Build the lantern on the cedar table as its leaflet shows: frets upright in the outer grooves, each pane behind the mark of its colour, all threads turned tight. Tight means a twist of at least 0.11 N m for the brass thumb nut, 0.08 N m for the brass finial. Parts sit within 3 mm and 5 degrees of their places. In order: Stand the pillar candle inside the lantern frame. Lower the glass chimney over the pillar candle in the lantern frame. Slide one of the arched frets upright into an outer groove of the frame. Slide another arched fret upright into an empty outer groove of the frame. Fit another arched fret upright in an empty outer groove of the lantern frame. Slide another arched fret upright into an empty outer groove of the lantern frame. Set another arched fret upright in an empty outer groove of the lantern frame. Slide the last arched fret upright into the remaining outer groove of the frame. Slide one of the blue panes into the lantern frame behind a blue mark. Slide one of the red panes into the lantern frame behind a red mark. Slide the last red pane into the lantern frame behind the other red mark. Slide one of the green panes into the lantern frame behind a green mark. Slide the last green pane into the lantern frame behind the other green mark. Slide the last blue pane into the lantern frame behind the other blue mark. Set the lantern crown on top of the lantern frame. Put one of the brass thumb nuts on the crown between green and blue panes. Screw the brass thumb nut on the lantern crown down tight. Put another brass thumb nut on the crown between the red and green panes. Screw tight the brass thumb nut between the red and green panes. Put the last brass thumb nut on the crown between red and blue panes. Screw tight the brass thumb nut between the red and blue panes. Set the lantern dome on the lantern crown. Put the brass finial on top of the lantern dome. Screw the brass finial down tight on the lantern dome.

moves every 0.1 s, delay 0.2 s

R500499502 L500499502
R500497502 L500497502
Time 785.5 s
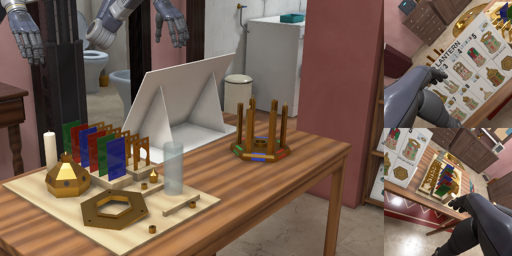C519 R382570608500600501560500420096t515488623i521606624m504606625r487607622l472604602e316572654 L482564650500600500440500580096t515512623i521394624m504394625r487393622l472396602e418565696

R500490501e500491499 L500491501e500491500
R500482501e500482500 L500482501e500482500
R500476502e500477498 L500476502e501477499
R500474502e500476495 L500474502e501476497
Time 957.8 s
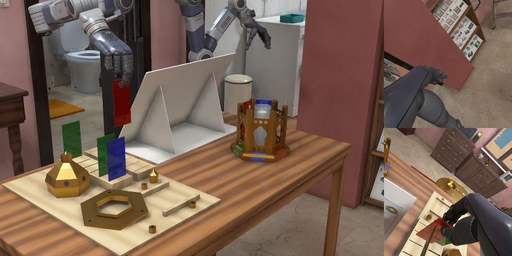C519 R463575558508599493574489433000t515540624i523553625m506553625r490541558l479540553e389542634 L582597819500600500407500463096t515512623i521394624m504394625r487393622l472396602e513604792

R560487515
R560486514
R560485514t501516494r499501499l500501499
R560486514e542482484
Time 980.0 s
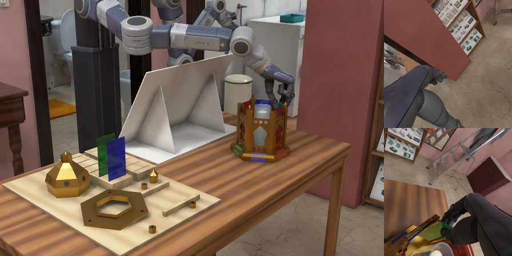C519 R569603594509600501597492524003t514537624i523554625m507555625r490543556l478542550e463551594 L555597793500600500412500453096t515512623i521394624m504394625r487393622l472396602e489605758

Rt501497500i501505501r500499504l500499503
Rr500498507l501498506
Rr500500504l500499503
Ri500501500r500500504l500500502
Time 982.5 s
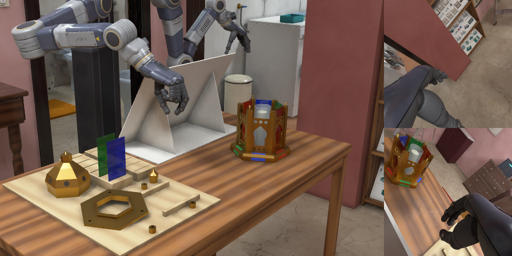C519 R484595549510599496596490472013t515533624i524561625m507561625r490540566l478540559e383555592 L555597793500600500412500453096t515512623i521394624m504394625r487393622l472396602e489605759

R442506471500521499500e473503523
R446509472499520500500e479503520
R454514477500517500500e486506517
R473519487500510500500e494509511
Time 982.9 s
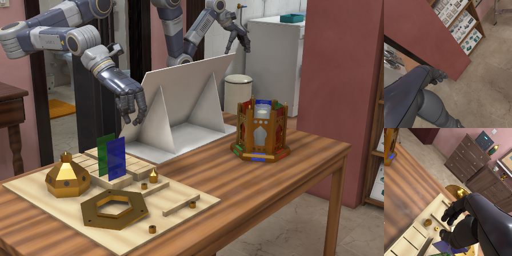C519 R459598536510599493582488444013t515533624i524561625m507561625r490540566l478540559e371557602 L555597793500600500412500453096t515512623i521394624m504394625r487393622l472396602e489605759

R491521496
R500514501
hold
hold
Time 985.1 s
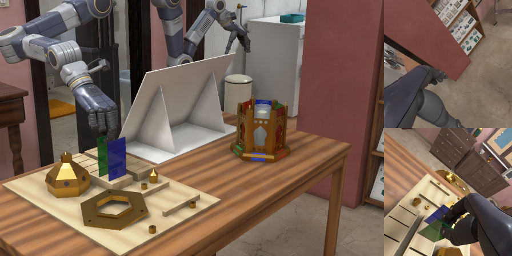C519 R450606531509599492574489434000t515537625i524553626m507553626r490540566l478540559e370560605 L555597793500600500412500453096t515512623i521394624m504394625r487393622l472396602e489604758

Rt502517493i498493496m499493495r500500497
Rt502517493i498492496l501500497
R499497501m500492496r500500497
R499490501i498491497r500500497l501500498
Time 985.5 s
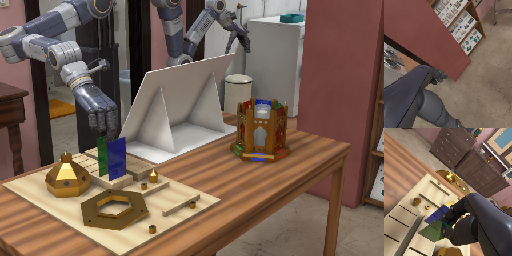C519 R450606531508599492574489434000t515539624i523552625m506552625r490540563l479540557e370561605 L555597792500600500412500453096t515512623i521394624m504394625r487393622l472396602e489604758

R500478501m499492496l500500498
R501462503r500500497l500500498e496480494
R506451508500499500500e495472492
R519455522500497500500r500501497l500501498
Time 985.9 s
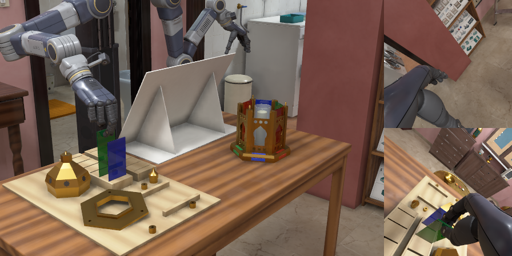C519 R450597531509599492574489434000t515539624i524552626m506552625r490540560l479540555e369556604 L555597792500600500412500453096t515512623i521394624m504394625r487393622l472396602e489604758

R533465535500494500500
R539470541500493500500e507484488
R539472542500492500500r500501498l500501498e510482486
R540473541500491500500e515483483
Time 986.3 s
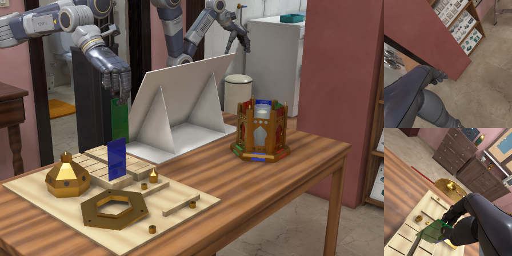C519 R462581544509599493579489440000t515539624i524552626m506552625r490541558l478541553e369547600 L555597793500600500412500453096t515512623i521394624m504394625r487393622l472396602e489605759

R542473539500490500500e522483479
R544474536501488500500r500502499e526482477
R547475533501486500500e532482476
R550475530500484500500e539483476
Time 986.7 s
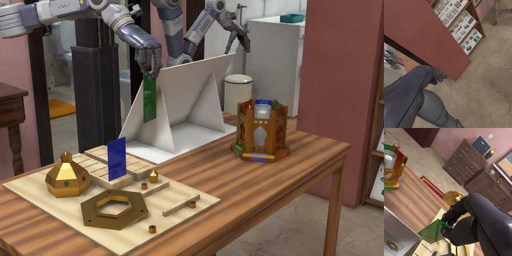C519 R481570561509599494587489453000t515539624i524552626m506552625r490542556l478541551e378539591 L555597793500600500412500453096t515512623i521394624m504394625r487393622l472396602e490605759

R551477527500482500500e545487477 Le500500500
R553478524500480499500e550490479
R555478522500478499500e555492483
R556478520500477500500e560492487 Le498498498
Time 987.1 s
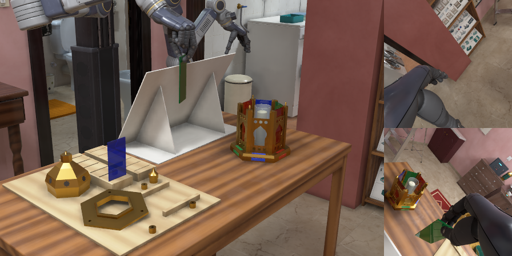C519 R503560572510599497597489478000t515539624i524552626m506552625r490543556l478541551e398533581 L555597793500600500412500453096t515512623i521394624m504394625r487393622l472396602e489605759

R556481519500477500500e564493493
R556483519500477500500e566494499
R554490519500478499500e563498505
R543513516500482499500e549509507 Le502501501
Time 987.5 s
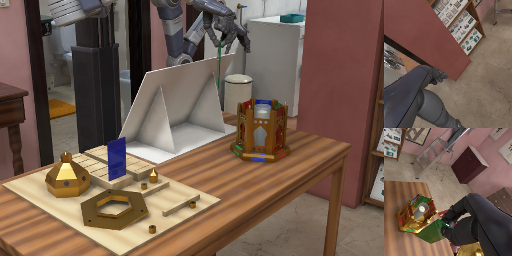C519 R528552581510600501599490512000t515539624i524552626m506552625r490543556l478541551e425529578 L555597793500600500412500453096t515512623i521394624m504394625r487393622l472396602e489604758

R529534510500488499500e531520506
R513537504500494499500e512520503
R501529501
R497514500
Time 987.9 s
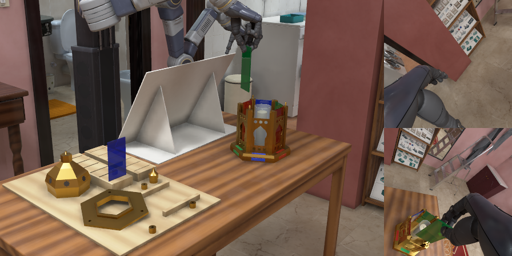C519 R543562586510599504594490532000t515539624i524552626m506552625r490543556l478541551e440535580 L555597793500600500412500453096t515512623i521394624m504394625r487393622l472396602e490605758

hold
hold
R500500501
R500505500
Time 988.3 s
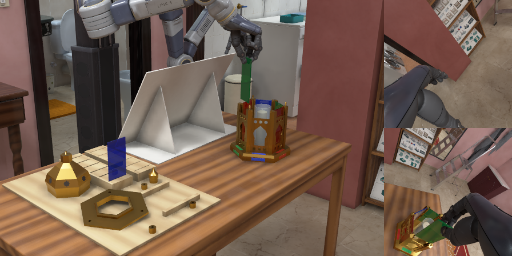C519 R542566586510599504594489532000t515539624i524552626m506552625r490543556l478541551e439538580 L555597793500600500412500453096t515512623i521394624m504394625r487393622l472396602e490605759

R500509500500501499500
R500507500
hold
hold
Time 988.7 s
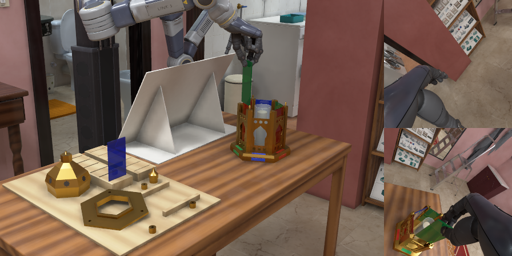C519 R543569585511599504594488531000t515539624i524552626m506552625r490543556l478541551e439540580 L555597793500600500412500453096t515512623i521394624m504394625r487393622l472396602e490605759

hold
R498499500
hold
R498500500500501500500
hold
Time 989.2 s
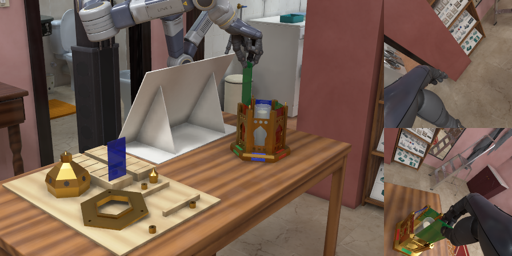C519 R543569585511599504594488531000t515539624i524552626m506552625r490543556l478541551e439540580 L555597793500600500412500453096t515512623i521394624m504394625r487393622l472396602e490605759

hold
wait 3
R499500501
R499502501
R499504501
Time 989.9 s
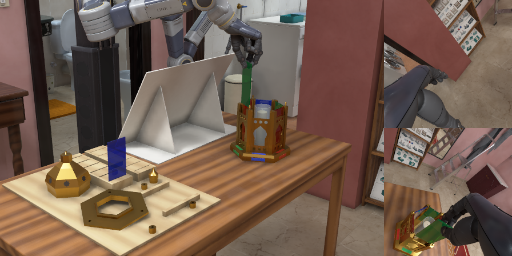C519 R543569585511599504595489530000t515539624i524552626m506552625r490543556l478541551e438540580 L555597793500600500412500453096t515512623i521394624m504394625r487393622l472396602e490605759

hold
hold
hold
hold
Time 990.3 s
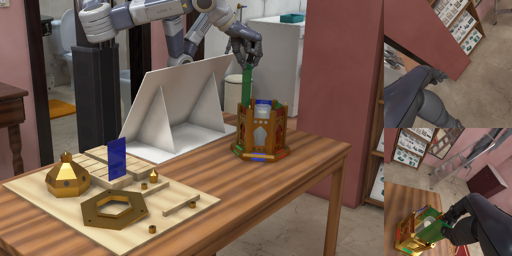C519 R543571586511599504595489530000t515539624i524552626m506552625r490543556l478541551e438541580 L555597793500600500412500453096t515512623i521394624m504394625r487393622l472396602e490605759

hold
R498499500
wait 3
R499501501
R499502501t501516494m500493497
R499502500
